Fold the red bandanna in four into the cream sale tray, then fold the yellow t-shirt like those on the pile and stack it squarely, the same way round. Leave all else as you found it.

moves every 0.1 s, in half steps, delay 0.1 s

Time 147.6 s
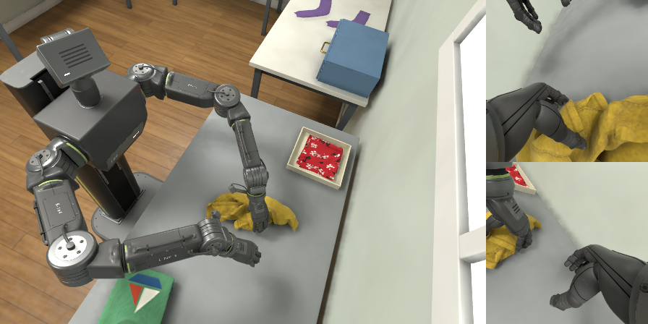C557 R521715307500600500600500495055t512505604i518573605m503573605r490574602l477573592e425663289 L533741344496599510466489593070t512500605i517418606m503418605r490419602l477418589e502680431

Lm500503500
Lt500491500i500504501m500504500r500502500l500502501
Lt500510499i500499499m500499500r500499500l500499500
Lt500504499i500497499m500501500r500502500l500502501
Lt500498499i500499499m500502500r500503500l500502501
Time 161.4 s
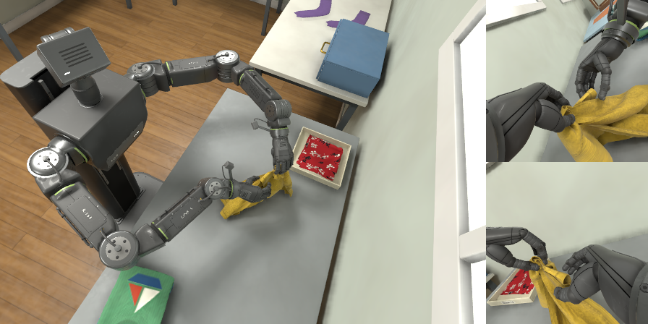C557 R538709366553547571580500440032t513518604i518561605m503563605r490562602l477564592e439690300 L549703377505598480478521595004t514463603i517445605m503448605r490451603l477450592e501672469

Rt500501500i500499500
Rt499500500i500498500m500498500r500497500l500497500
Rt500498500m500495500
Ri500501500m500501500
Rt501505499i500498500m500500499
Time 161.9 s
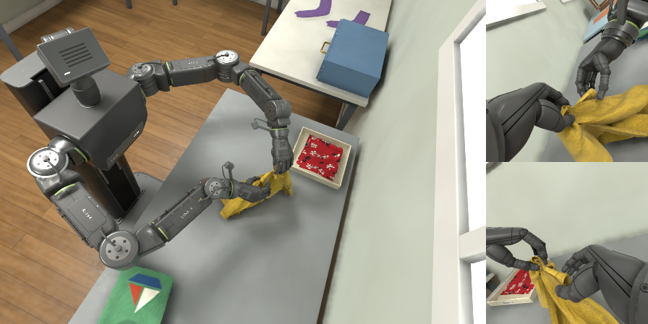C557 R538709366553547571580500440025t512521604i518558605m504560605r490558602l477560592e439690300 L549703377505598480478521595004t514463603i517445605m503448605r490451603l477450592e501672469

Rt500501500m500498500r500497500l500498500
Rt500502500i500497500m500496500l500497500
Rt500500501
Rt500499500m500501500
Rt500505499i500497499m500499500
Rt499500500i500499500m500498500
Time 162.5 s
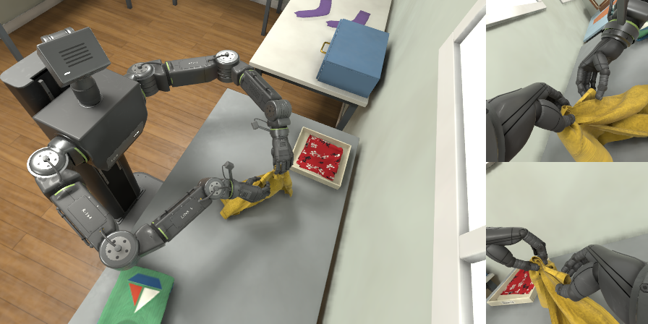C557 R538709366553547571580500440021t513523604i518555605m504558605r490555602l476557592e439690300 L549703377505598480478521595004t514463603i517445605m503448605r490451603l477450592e501672469

Rt500503500i500499500m500499500
Rt501508498i500496499m500498499r500496500l500496500
Rt500500501i500499500m500499500r500498500l500498500
Rt500499500i500501500m500500501r500496500l501496500
Rt500503499i500499500m500499500
Rt501513496i500494499m500496499r500497500l500497500
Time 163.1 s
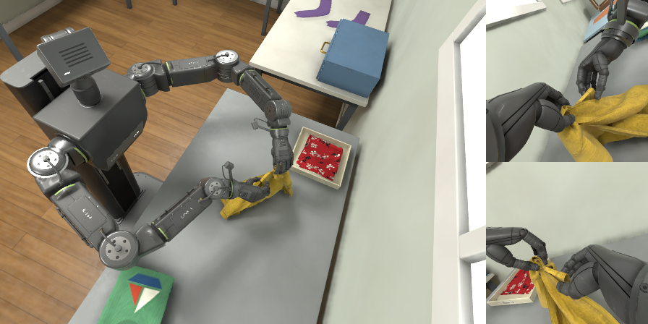C557 R538709366553547571580500440015t513527604i518553605m504556605r490553602l476555592e439690300 L549703377505598480478521595004t514463603i517445605m503448605r490451603l477450592e501672469

Rt502516495i500491498l500498500
Rm500496499
Ri499495498m500497499r500498500l500498500
Rt501507497i499494498m500497499l500498500
Ri499493498r500498500l500498500
Rt501507497m500498500
Rt501508497r500499500l500499500
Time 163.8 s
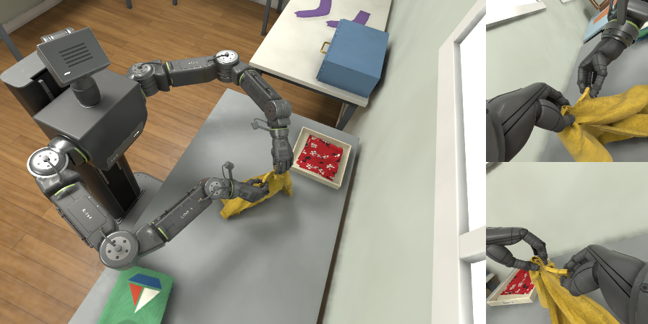C557 R538709366553547571580500440000t513538601i517549605m504550603r490548602l477549592e439690300 L549703377505598480478521595004t514463603i517445605m503448605r490451603l477450592e501672469

Ri500492497m500498500r500499500l500499500
Rr500498500l500498500
Rt501509497
hold
Ri499491497
Rt501509496m500498499r500499500l500499500
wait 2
Ri500490497m500498500 Lt500494498i500504499
L498498501t500496499m501503499
Lt500497499i500503500
Rt501510495i499490496m500497499r500499500l500499500 L499498503t499498499i500502500
hold
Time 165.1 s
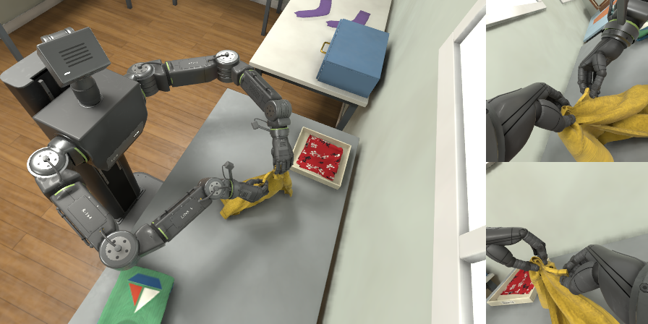C557 R538709366553547571580500440000t514538602i518549605m503548604r490545602l477546592e439690300 L549703377505598480478521595005t514464603i517445605m503448605r490451603l477450592e501672469

Lt499498499r500501499l500501500
hold
Rt501511496
hold
Lt499498499
hold
Ri500489496r500499500
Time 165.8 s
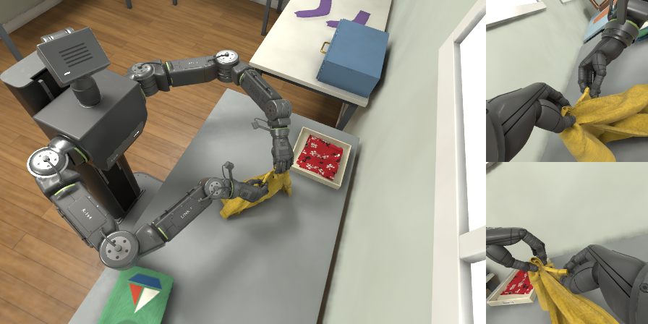C557 R538709366553547571580500440000t513539602i517549605m503548604r490544602l476545592e439690300 L549703377505598480478521595006t514466603i517445605m504449605r490452602l477451592e501673469

L495498498t499498500
Rm500497499l500499500
Li500501500
hold
Lt500497499
Lr500501500
hold
